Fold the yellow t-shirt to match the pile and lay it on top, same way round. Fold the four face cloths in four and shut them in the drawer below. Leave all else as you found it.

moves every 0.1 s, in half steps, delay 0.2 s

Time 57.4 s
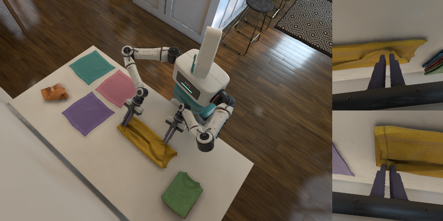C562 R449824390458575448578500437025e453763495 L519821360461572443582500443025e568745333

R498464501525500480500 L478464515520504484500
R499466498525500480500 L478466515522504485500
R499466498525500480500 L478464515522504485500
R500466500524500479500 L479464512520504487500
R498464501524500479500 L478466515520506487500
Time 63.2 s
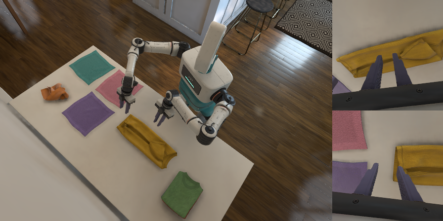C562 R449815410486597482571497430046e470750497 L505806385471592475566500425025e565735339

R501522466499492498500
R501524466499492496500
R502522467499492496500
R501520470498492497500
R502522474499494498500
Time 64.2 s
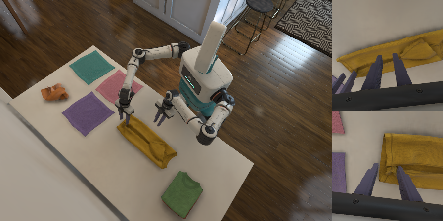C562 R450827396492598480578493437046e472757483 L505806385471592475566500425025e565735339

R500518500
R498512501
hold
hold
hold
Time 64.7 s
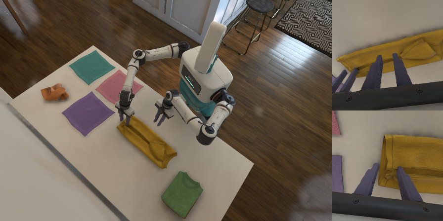C562 R450831396492598480578493437046e472759483 L505806385471592475566500425025e566735339

hold
R500500500
R500504500
hold
R500504500
R502504499
R502506499
R500506500
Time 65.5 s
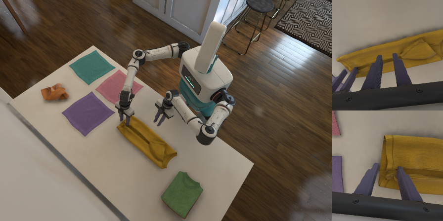C562 R450832396492598480578493437046e472760483 L505806385471592475566500425025e566735339

R500506500
R500506500
R500506500
hold
R500504500
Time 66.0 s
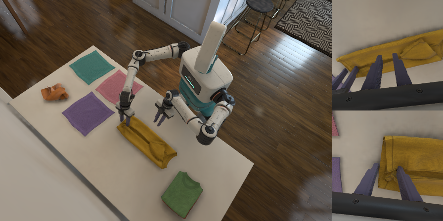C562 R450833396492598480578493437046e472760483 L505806385471592475566500425025e566735339

hold
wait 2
R500502500500500500495
R502504499
R503504498500500500490
R505502497
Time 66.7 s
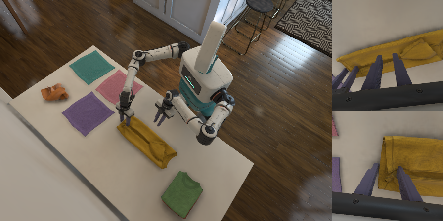C562 R450834396492598479578493437036e472761483 L505806385471592475566500425025e566735339

R503504498500500500495
R505504497
R503506498500500500495
R505506497
R505506497502500499495
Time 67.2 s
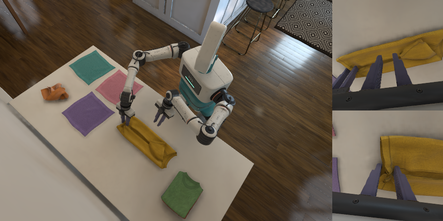C562 R451834395492597479578493437026e472761483 L505806385471592475566500425025e566735339

R505506497
R505506497500500500495
R507506496
R505506497501500502492
R508506494
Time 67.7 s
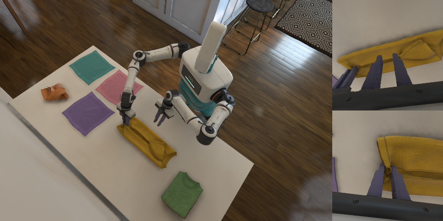C562 R452834394492597479577493437016e472761482 L505806385471592475566500425025e565735339

R508506494502500499495
R508506494502500499495
R507506496500498500500
hold
hold
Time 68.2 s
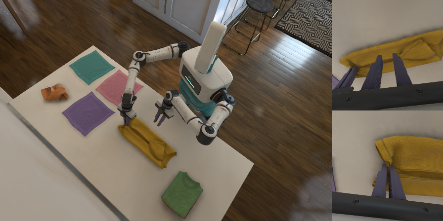C562 R454833393492598480578493438006e473761480 L505806385471592475566500425025e565735339

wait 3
R505492497500502500500 L503500498499502503535
R508478497 L506500498496504505500
R508470494499504503500 L509500499495506506500
R507468496 L509500499495506506500
R508468494501502502500 L508500497496506505500
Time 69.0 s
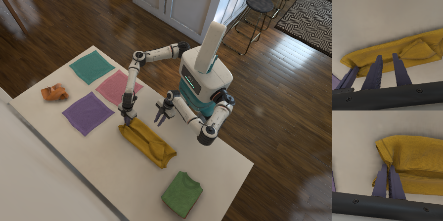C562 R455830393491597479577494436006e473758481 L507806385468591473564500423052e567735339

R510468493501504502500 L508500497496506505500
R511468495501506502500 L511500498495506506500
R513470494501506502500 L511498498495506506500
R516470492501506502500 L509498499496506505500
R518472490501508502500 L508500497497506507500
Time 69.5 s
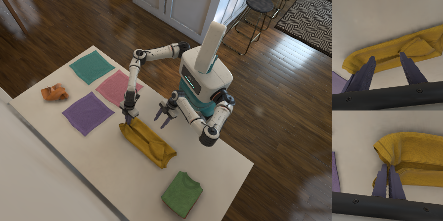C562 R457821391488597481574496433006e473754479 L509806384461588471559500420060e569735337

R518472490502508503500 L508500497496506508500
R516470492502508503500 L509500499495506506500
R516470492501506502500 L509500499495504506500
R516470492499506503500 L509500499496504505500
R518472490501508502500 L508498497496506505500
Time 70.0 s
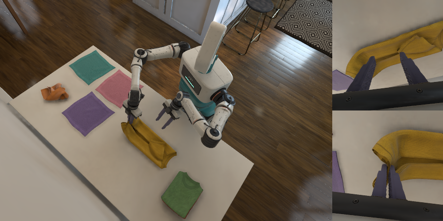C562 R462813389485597483569498428006e475749475 L511806384454584470555501417060e572735336

R516472492502508503500 L508498497495506506500
R509482496 L506500498
hold
hold
hold
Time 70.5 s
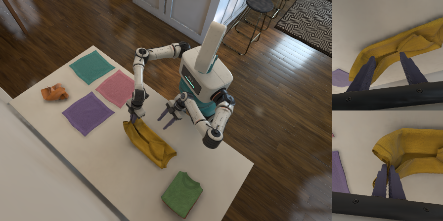C562 R465807387482597485566500425006e477745473 L513806383450581469552500415060e573735335

hold
B500500502
B500500511
B500500525
R502500496 B500500540
L502500499 B500500553
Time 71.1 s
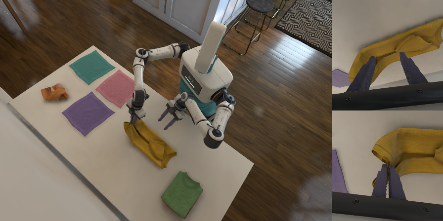C562 R469807381483597483570500428006e477745469 L517806380452581467556500417060e577735335

B500500563
R502500499 L502500499 B500500568
B500500568
B500500565
B500500559
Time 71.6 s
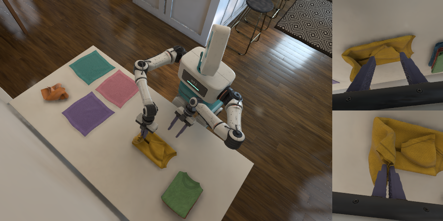C562 R490807356487597480584500445006e478745442 L537806366460581457573500432060e607735336

B500500549
B500500536
R498500501 L498500501 B500500521
hold
R497500502499500498500 L498500501
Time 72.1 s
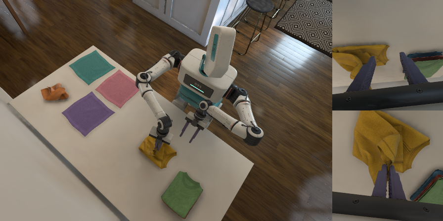C562 R509807341490597478592501460006e482745424 L553806359468581451584500445060e628735341

L498500501
hold
hold
hold
hold
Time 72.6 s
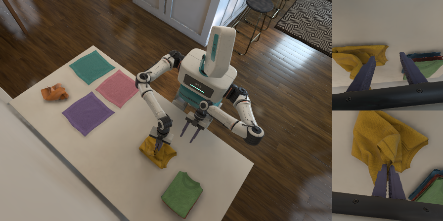C562 R508807342491597478591500460006e482745424 L552806359468581451583500445060e627735341

R507510496501504502500
R514520493503508505500
R517524493503508508500
R516524492503508508500
R516524492502508506500
R516522492502510506500
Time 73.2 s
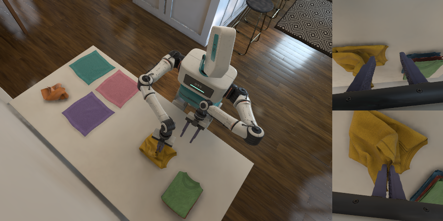C562 R511812340485597481589505454006e487747420 L553806359468581451584500445060e627735341

R514522493502510506500
R514522493504508507500
R513522494504508507500
R511522495502508506500
R508524497503508505500
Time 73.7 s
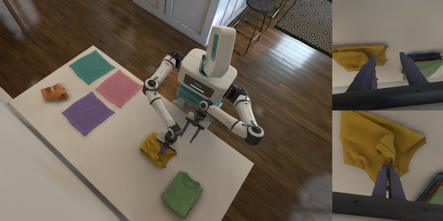C562 R515818338478597485584511447006e496749414 L552806359468581451584500445060e627735341

R506522498503508505500
R508522497503508505500
R508522497504508507500
R508522497504508507500
R507520496503506505500
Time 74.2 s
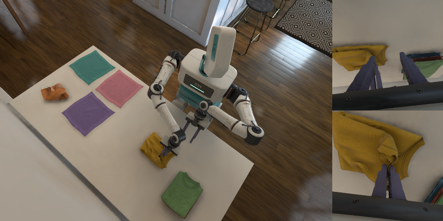C562 R517824337473596491579517441006e504753410 L552806359468581451583500445060e627735341

R503512498502504503500
hold
hold
hold
R500500500499500498530
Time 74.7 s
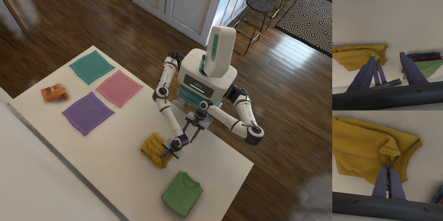C562 R518828337469595494576521439005e508755409 L552806359468581451583500445060e627735341

R500498500498500497500
R500498500495500496500
R503500498495500496500
R508500494497500495500
R513500491496500493500
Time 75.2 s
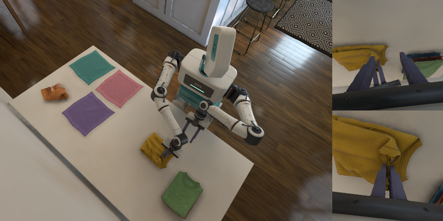C562 R519827336472596491577517438036e505754410 L552806359468581451583500445060e627735341

R514500488493500493500
R515500487493500493500
R520502487496500493500
R520502487496500493500
R520500487493500493500
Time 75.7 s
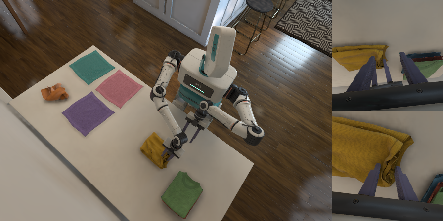C562 R523828333478597486578509438035e505755410 L552806359468581451583500445060e627735341

R515500487493500493500
R517500489493500493500
R518500488493500493500
R520500487494500495500
R519500485496500493500
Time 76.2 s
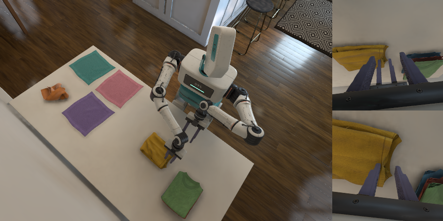C562 R528828330484597480578499437035e504756410 L552806359468581451583500445060e627735341

R518500488494500492500
R518500488493500493500
R514498488493500493500
R511492488494500495524
R502484489
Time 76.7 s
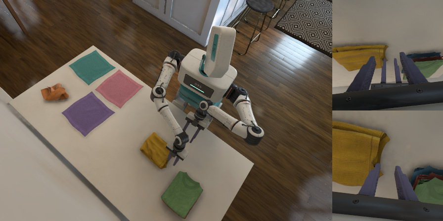C562 R533827326490596475577491437035e505757410 L552806359468581451583500445060e627735341

R499478491501500502500
R493472493
R487468492501500504500
R486466493
R488466493502500503500
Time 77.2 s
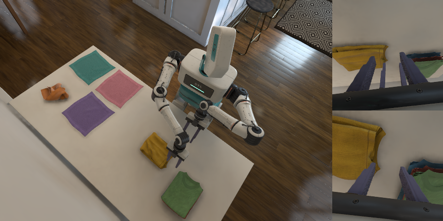C562 R531820324489596474577492437059e507754409 L552806359468581451583500445060e627735341

R488466493502500503500
R488468493
R492480496499500503500
hold
hold
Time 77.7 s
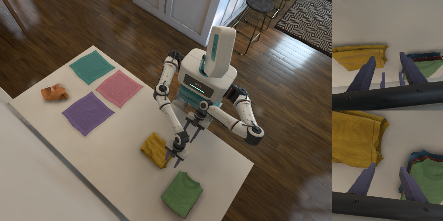C562 R528813322487596475578494437059e509750409 L552806359468581451583500445060e627735341

hold
R498500501
R496500501 B500500502
R494500502 L502500499 B500500504
R494500502 L506500498500498500500 B500500506
R492500503500502500500 L506500498 B500500508
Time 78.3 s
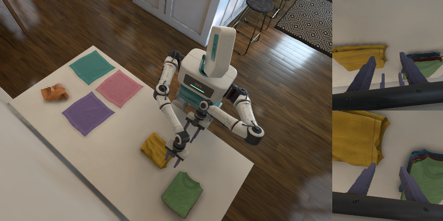C562 R529813322487596475578494438059e509749409 L554806358468581451584500446060e628735341

R491500504 L506500498500498500500 B500500510
R487500506500504500500 L508500497 B500500512
R481500508500504500500 L508500497500498500500 B500500514
R478500510500504500500 L506500498 B500500515
R475500510500506500500 L504500499500498500500 B500500516
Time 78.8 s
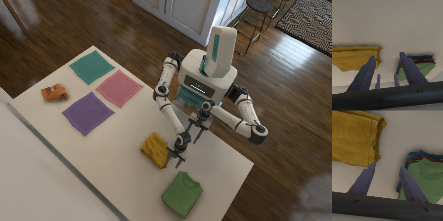C562 R531813321487596475579494439059e508749406 L559806357471581449587500451060e634735343

R473500511500506500500 L504500499 B500500518
R470500513502506499500 L506500498 B500500520
R469500514502506499500 L506500498500498500500 B500500521
R466500514500508500500 B500500521
R462500516500508500500 L502500499 B500500522
